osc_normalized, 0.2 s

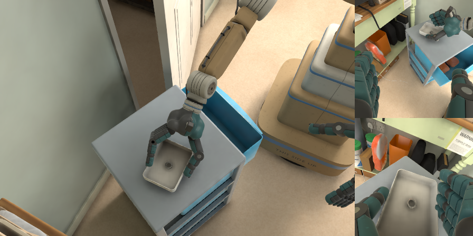R 738 -416 67, 85 0 -52, 17 -94 29, 102, tips 0 -66 180, 43 62 184, 14 62 184, -14 62 184, -43 62 184. L 617 -13 269, 43 -64 -64, -82 -57 1, 156, tips 0 97 180, 43 -93 183, 14 -93 183, -14 -93 183, -43 -93 183. Camera 1029 -184 1087, -39 -25 -89, -46 89 -5

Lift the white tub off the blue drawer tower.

[-0.001, 0.000, 0.052, 0.000, 0.000, 0.000, -0.12, 0.000, 0.000, 0.000, 0.000, 0.000, 0.000, 0.000, 0.000, 0.000, 0.000, 0.000, 0.000, 0.000, 0.000, 0.000, 0.000, 0.000, 0.000, 0.000, 0.000, 0.000, -1.00, 0.000, 0.000, 0.000, 0.000, 0.000, 0.000, 0.000, 0.000, 0.000, 0.000, 0.000, 0.000, 0.000, 0.000, 0.000]
